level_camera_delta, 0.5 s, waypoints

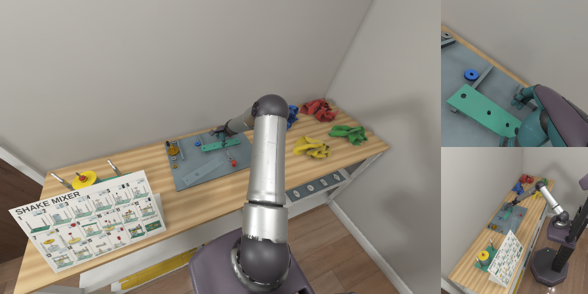R 3 778 726, -4 100 -1, -33 -1 94, 59, tips 15 10 125, 24 84 126, 6 84 126, -10 40 66, -22 39 60. Base. Camera 834, 0 75 66, 100 0 0

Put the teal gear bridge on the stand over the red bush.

R499527498500500502499t500500500i500500500m500500500r500500499l500500500
